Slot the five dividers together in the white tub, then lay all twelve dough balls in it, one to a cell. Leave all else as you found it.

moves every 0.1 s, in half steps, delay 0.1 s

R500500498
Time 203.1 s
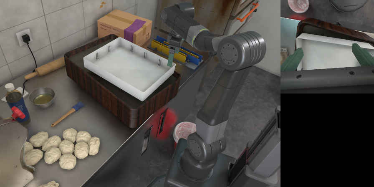C544 R560658478500600500462500408110e588586391

B501498496
B503492485
B506485471
B508477456
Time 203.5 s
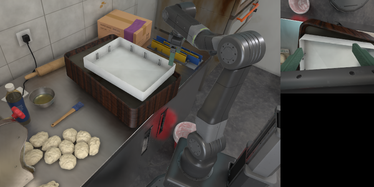C544 R563658481500600500459500409110e588586392

B510471444
B512466435
B513463429
B513462426
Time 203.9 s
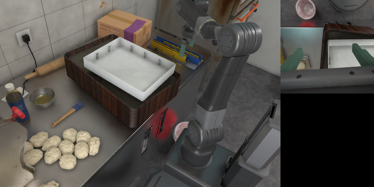C544 R582658500500600500444500417110e591586407

B513462427
R500498498 B512464431
B511467437
B510473446
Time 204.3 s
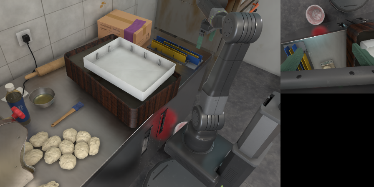C544 R610659519500600500428500431110e600586426

B508479459
B505486473
B502494488
hold
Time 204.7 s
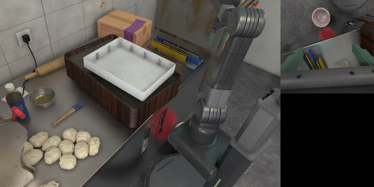C544 R626659527500600500421500439110e607586437

hold
hold
hold
hold
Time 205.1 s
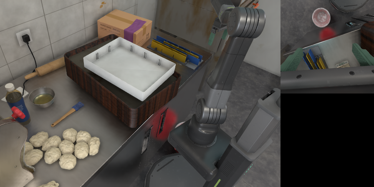C544 R626658526500600500421500439110e607586437

hold
R480500549506496506484
R460502598513490511468
R451504622513488513500
R453502620515488513462
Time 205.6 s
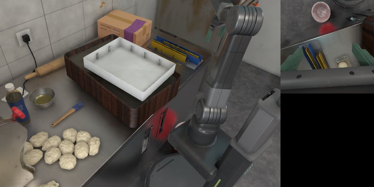C544 R622659536496600504423499436100e607587444

R453502620515488513500
R451502618517490515483
R451504618517490515500
R453508618517488515480
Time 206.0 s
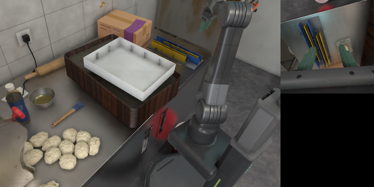C544 R612659562485598512429498430045e606591463

R455516620519486517500
R457524616519486517488
R461534610517488515500
R466546602513492511500
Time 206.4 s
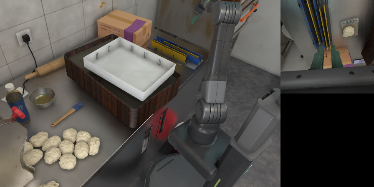C544 R602663587472594522436499423013e605600482

R474560589508496506500
R481574575
R491586560
R498596548
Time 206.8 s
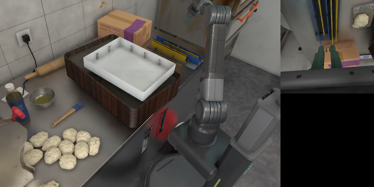C544 R596676607467591525439500420013e604612499

R502600540
R502600536
R501600530
R501598524
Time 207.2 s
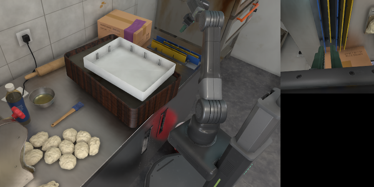C544 R596697616467591525439500421013e603623511

R501592514
R500582506
R500548500
R500514498
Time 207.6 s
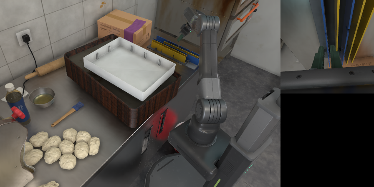C544 R596717620467591525439500421013e603632518

R500498496
hold
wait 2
R500496496
R500494494
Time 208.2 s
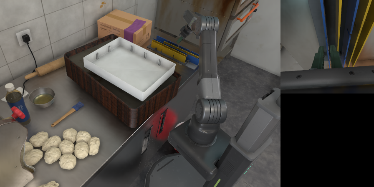C544 R596719620467591526439500421013e603633518

hold
hold
hold
R506516498
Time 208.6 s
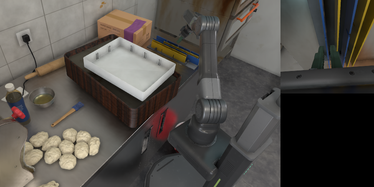C544 R596719620467591526439500421013e603633518

R510534498
R508540498
R502532496
R500530496
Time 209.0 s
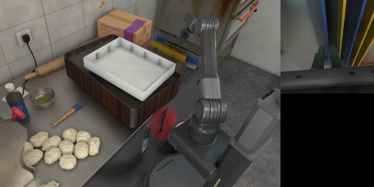C544 R598725620467591526439500421013e604635520

R500530498
R500518498
hold
hold
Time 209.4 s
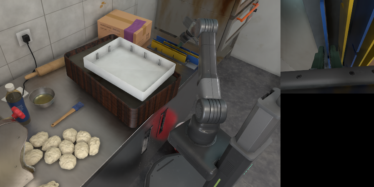C544 R598731620467591526439500421013e604638521

R500496498500500500487
hold
hold
hold
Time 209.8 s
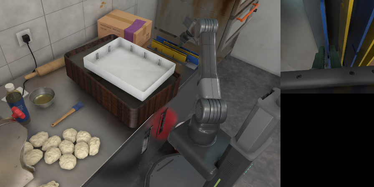C544 R598731620467591526439500421004e604637521

hold
hold
R498476496
R498450496
R500420498
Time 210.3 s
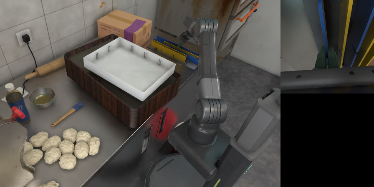C544 R598730620467591525439500421004e604637521

R500404494
R499390484
R499382474
R499378466
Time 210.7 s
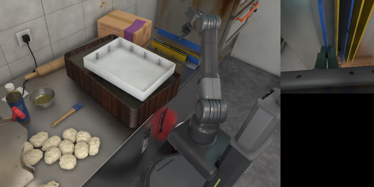C544 R598710619467591526439500421004e604629515

R494378462
R488382452
R478390443
R461406428
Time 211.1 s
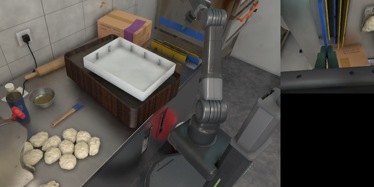C544 R597685611467591526439500421004e604616504

R446426416500500502500
R434446407
R428462403
R420476401500498500500
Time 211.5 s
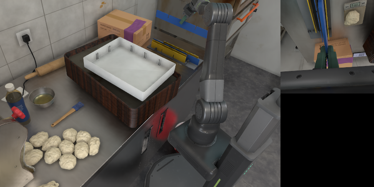C544 R586669594466590526439500421004e600603486

R418486401
R418494403500500502500
R418496403
R418498401500498502500
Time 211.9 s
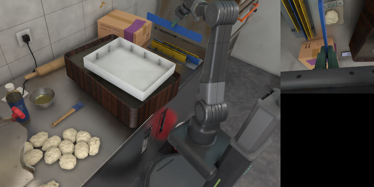C544 R569666574466590527439500421004e597593467

R418498401502498502500
R418498403
R418498403
R418500403
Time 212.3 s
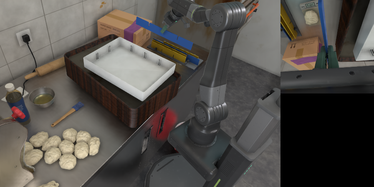C544 R552666553465589528439501421004e596589451

R418500403500498502500
R418500403
R418498403
R418498403500500502500
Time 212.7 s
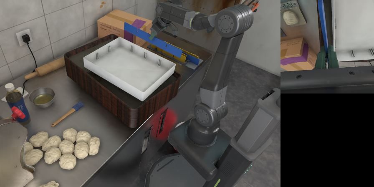C544 R534666533464589528440501420004e598587439

R418500403
R418500403500498502500
R418500405
R420502409500498504500
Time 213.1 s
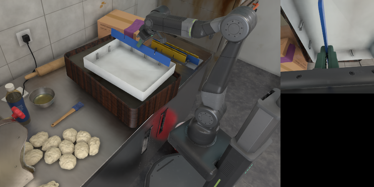C544 R517666512464589528440501420004e600586433

R428506417
R445516436
R464522459
R483516481
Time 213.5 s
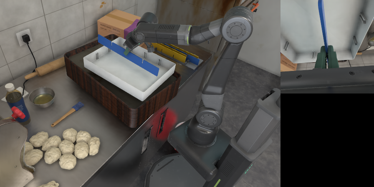C544 R502668495463588528440500420004e598586432

hold
hold
hold
R502500502
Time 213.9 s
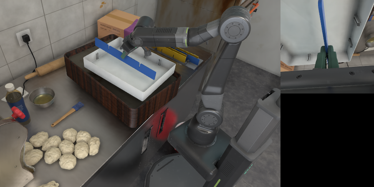C544 R499670492462588528440500420004e596586433

hold
R502506502
R504514504
R506522504
R504522502
